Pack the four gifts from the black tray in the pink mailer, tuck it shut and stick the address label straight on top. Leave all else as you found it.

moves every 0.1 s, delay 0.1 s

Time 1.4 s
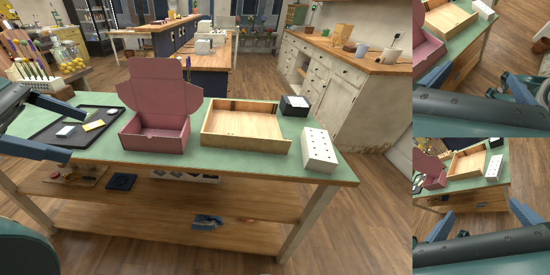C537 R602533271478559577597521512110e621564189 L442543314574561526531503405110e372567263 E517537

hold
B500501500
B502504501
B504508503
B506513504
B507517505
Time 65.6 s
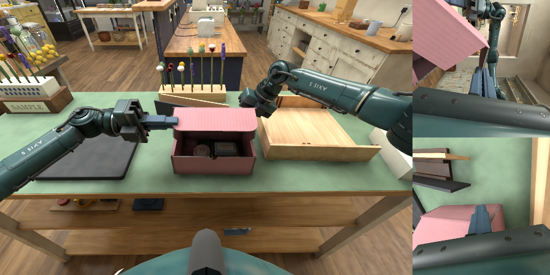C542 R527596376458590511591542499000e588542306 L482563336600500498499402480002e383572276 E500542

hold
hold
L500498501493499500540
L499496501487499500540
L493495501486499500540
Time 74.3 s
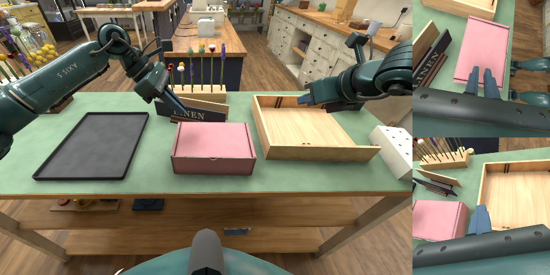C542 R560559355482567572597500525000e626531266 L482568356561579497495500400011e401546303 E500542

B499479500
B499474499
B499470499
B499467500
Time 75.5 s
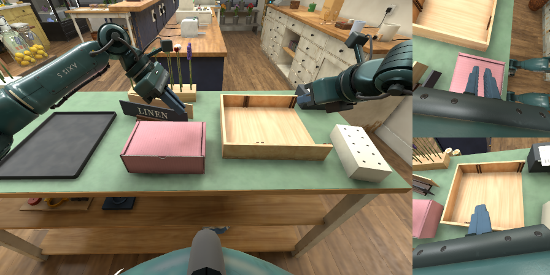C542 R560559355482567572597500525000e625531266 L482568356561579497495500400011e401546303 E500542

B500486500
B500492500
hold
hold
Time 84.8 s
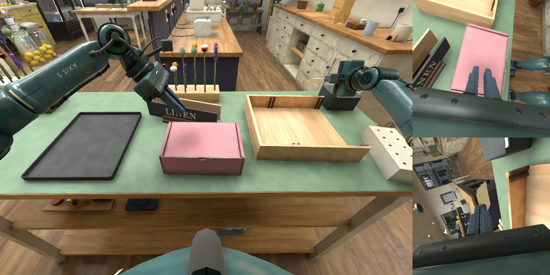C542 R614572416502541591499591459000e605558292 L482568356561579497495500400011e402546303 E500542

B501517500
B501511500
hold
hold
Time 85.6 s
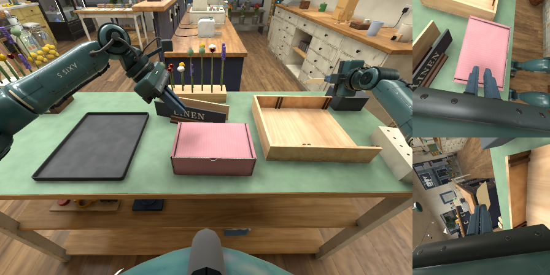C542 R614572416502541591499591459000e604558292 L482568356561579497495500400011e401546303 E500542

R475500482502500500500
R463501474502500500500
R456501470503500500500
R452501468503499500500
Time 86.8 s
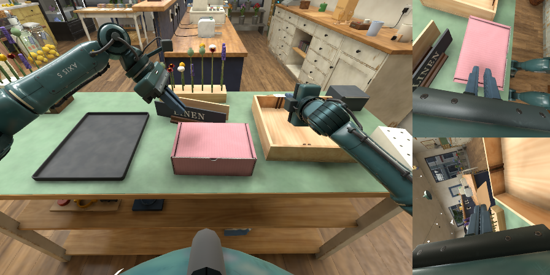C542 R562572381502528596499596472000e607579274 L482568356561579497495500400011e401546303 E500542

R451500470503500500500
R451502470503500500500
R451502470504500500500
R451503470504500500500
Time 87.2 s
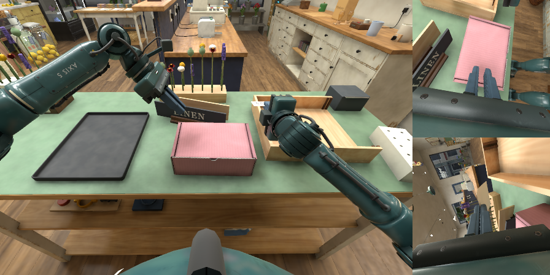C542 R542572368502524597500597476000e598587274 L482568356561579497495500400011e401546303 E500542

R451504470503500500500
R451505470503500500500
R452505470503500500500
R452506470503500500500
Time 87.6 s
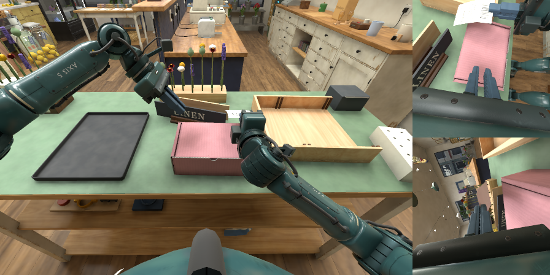C542 R521573356502519598500598481000e584596275 L482568356561579497495500400011e401546303 E500542

R455506472503500500500
R463505478503499500500
R475503484502499500500
R487502492
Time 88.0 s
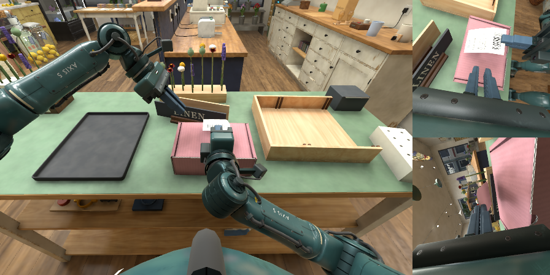C542 R504575345501514599500599486000e568602274 L482568356561579497495500400011e401546303 E500542

hold
hold
hold
R500499500
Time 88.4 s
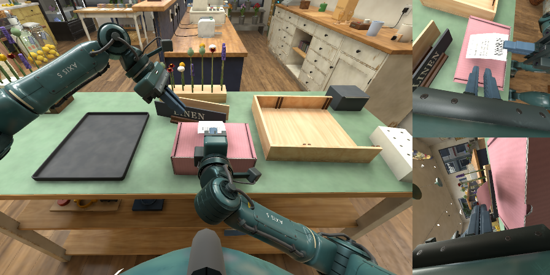C542 R502576344501514599500599486000e566603274 L482568356561579497495500400011e401546303 E500542

R500501500 L501501500500500500488
R501507499500502500500 L508506503500500502500
R501514498500503500500 L517512507501500505500
R501516498500503500500 L527517510501500508500
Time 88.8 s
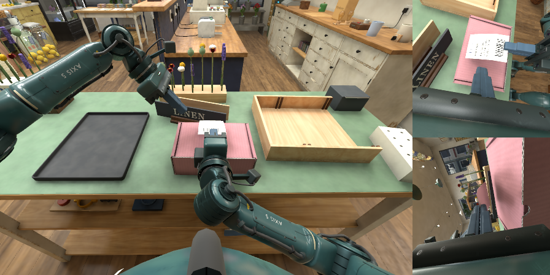C542 R502577343503514599500599486000e566604273 L484570357560580497495500400000e402546304 E500542

R501515498 L532520512502500510500
R500514499 L534522513502500511500
R500513499 L531521512502499510500
R500512499 L524516509501499508500
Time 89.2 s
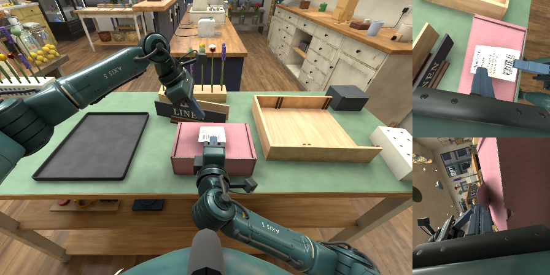C542 R502583343505514599499599486000e566605270 L497578361548588499495502400000e416544310 E500542

R500509499 L516511506501500505500
R500505500 L508505503501500502500
R500502500
L500500500
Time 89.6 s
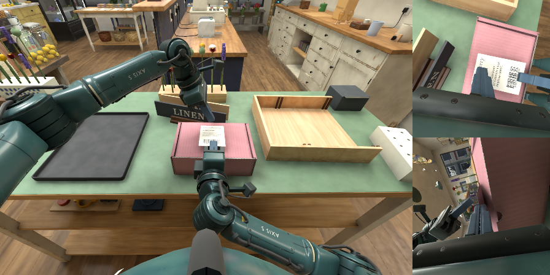C542 R502587343505514599499599486000e567606268 L503582363543591500495503400000e425543312 E500542

hold
L501501500
L503508501
L505515502
L506517501
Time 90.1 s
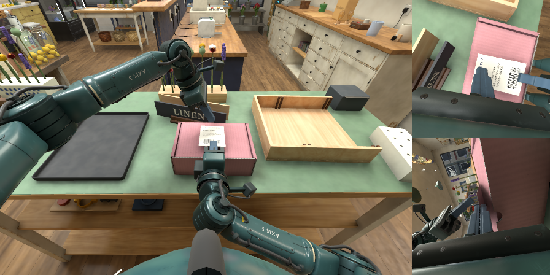C542 R502587342505514599499599486000e567606268 L504583364543590500495503400000e426544313 E500542

L504515501
L502512501
L500509501
L500504500
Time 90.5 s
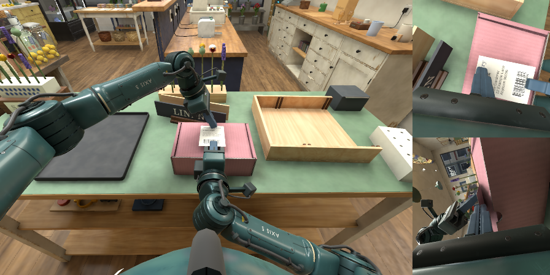C542 R502587342505514599499599486000e567606268 L506590364543590500495503400000e427547312 E500542

hold
hold
R500498499500500500513
R500496499
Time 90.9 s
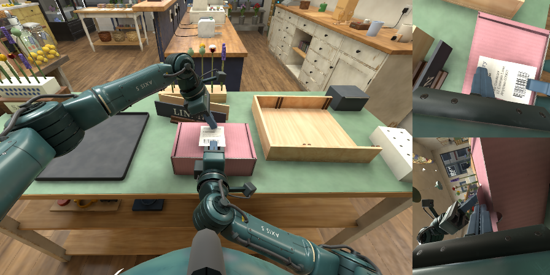C542 R502587343505514599500599486000e567606269 L506590364543590500495503400000e427547312 E500542

R500495499 L500503500
R500496498
R499497490
R499499480e500503494
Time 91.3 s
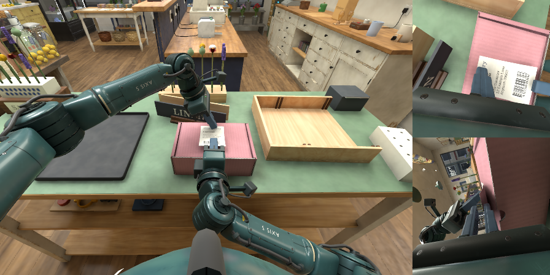C542 R502585342505514599499599486013e567606269 L506590364543590501495503400000e427547312 E500542

R499499472e500504490
R499500471e500505488
R499505474
R499513481
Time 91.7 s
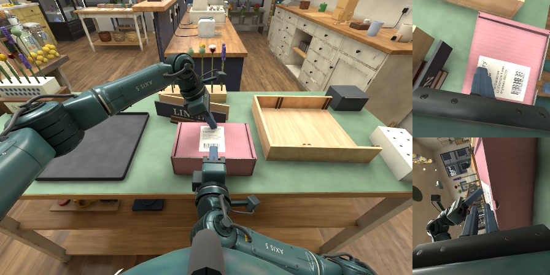C542 R502584332505514599499599486013e567607265 L506590364543590501495503400000e427547312 E500542

R500522490
R500527499
R500523506
R500515511
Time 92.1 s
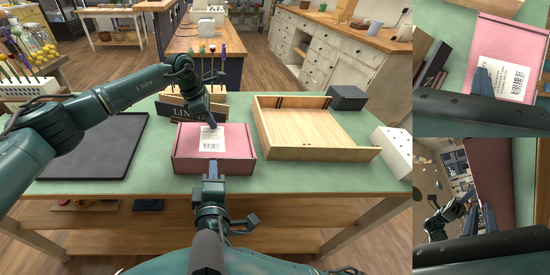C542 R502592326505514599499599486013e569609260 L506590364543590501495503400000e427547312 E500542

R501508512
R501504512 L500503498
L499504490
R500501503 L499504480499501501500
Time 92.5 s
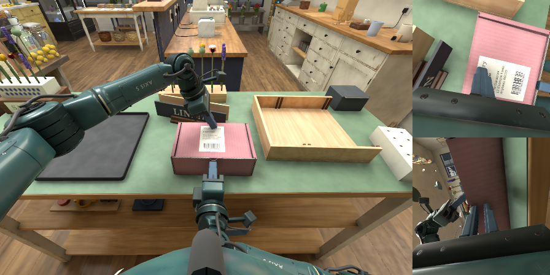C542 R502597331505514599499599486013e570608260 L506590364543590501495503400000e427547312 E500542

R500500500 L499505471499501501500
L499505466
L499505464
L499506464
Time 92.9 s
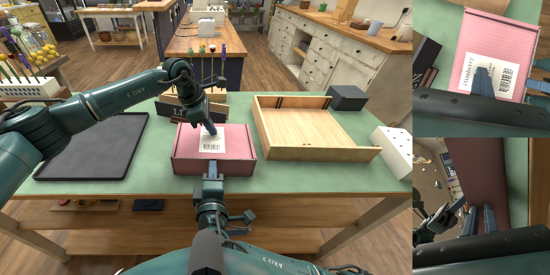C542 R502597331505514599499599486013e570608260 L505590355543590502495504400000e420549311 E500542

L499506465
L499506469
L500506478
L500505489
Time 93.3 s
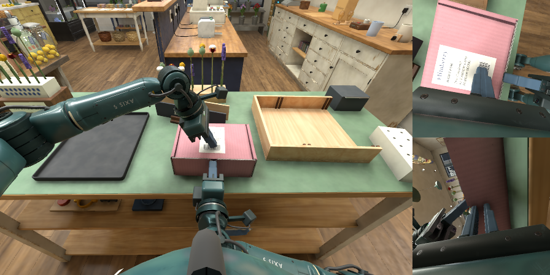C542 R502597331505514599499599486013e570608261 L504590342543590502495504400000e413550308 E500542

hold
hold
L501499499
L501494503
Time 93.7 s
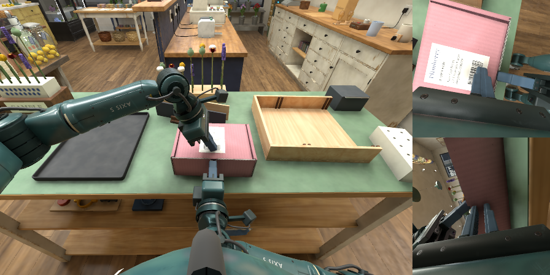C542 R502597331505514599499599486013e570608261 L504590340543590501495504400000e412550308 E500542

L505490516
L509491531
L515494544
L517498549
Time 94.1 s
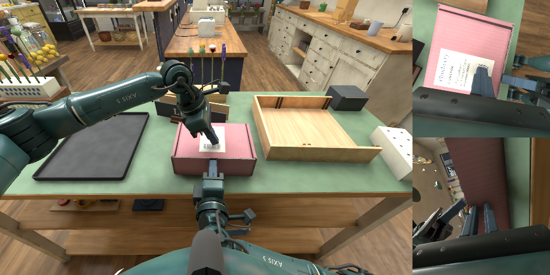C542 R502597332505514599500599486013e570608261 L506588346543591500494503400000e417548310 E500542

L514504542
L509509529
L504509515
L501506504
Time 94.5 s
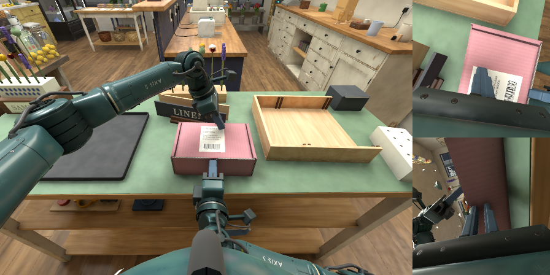C542 R502597331505514599500599486013e570608261 L512589363542591499494502400000e433546313 E500542

L499504491
L499504480
L499504471
L499505466
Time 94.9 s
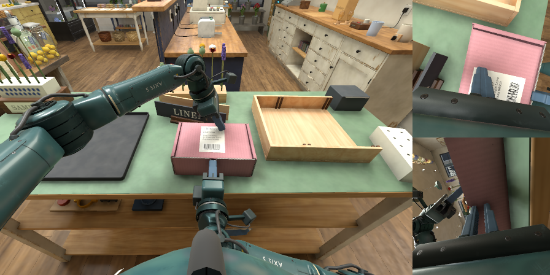C542 R502597331505514599499599486013e570608261 L512590361543590501494503400000e430547313 E500542

L499505465
L499505463
L499505464
L499504468
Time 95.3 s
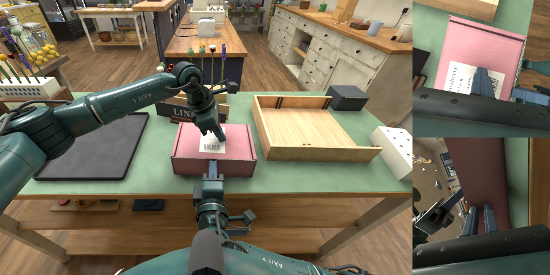C542 R502597331505514599499599486013e570608260 L511590347543590502495505400000e422549311 E500542

L500500481
L500494495
L496491511
L490492522
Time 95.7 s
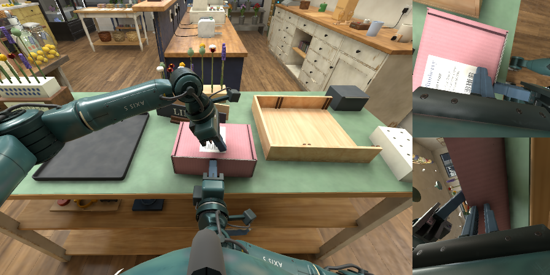C542 R502597331505514599500599486013e570608261 L511590339543590501494503400000e418549310 E500542

L484495531
L480496538
L478498541
L480501538
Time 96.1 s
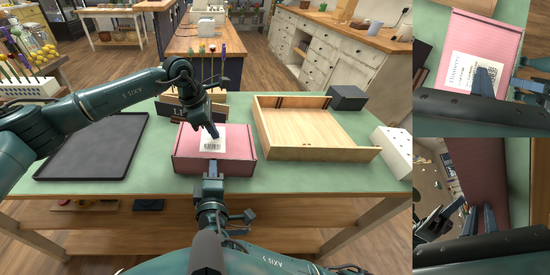C542 R502597331505514599500599486013e570608261 L505587352543590500494503400000e419547311 E500542

L486505528
L493509518
L497509509
L499506501
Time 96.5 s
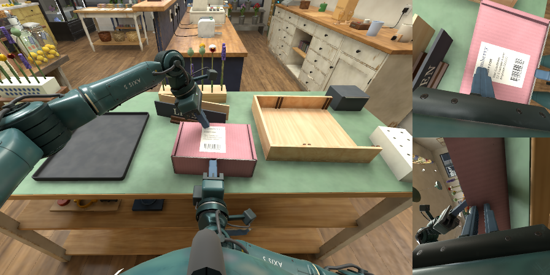C542 R502597331505514599500599486013e570608261 L499589364542591500494502400000e422547311 E500542

L500503490
L499504480
L499504471
L499505466
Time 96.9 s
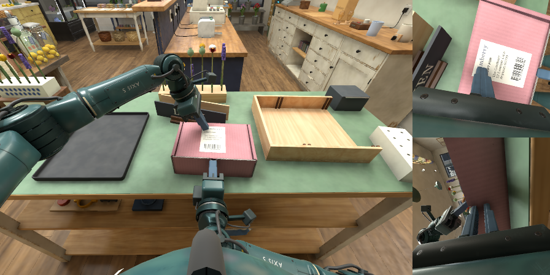C542 R502597331505514599499599486013e570608261 L499590361543590501495503400000e420548311 E500542

L499505464
L499505463
L499505466
L500505468
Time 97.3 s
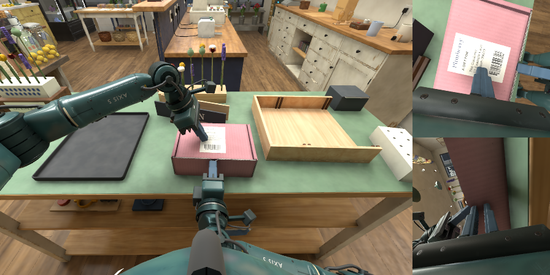C542 R502597331505514599499599486013e570608261 L498590348543590501495504400000e411550307 E500542

L501505478
hold
hold
hold
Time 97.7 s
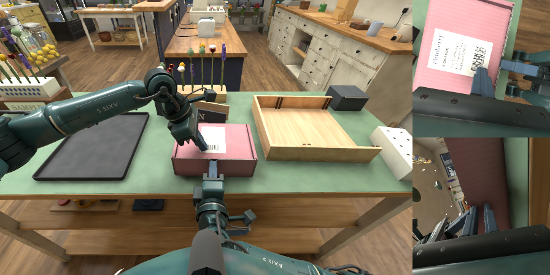C542 R502597331505514599499599486013e570608261 L498590340543590501495504400000e407550306 E500542

R500500494500500500537 L500491498499500500540
R501497486499500500500 L497477499499500500540
R509488485497497500500e512498498 L486463503499498497540
R518479492495494500500e524492504 L473461504499496494540
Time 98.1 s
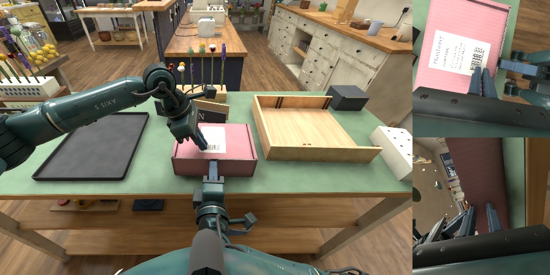C542 R502596328505514599499599486027e570609259 L497586339543590501495503400008e407548306 E500542

R526473500494493500500 L462466507499495491540
R527471503493492500500 L457471508499495490533
R522476502495493500500 L455475508499495490500
R515482501497496500500 L458476507499495491500
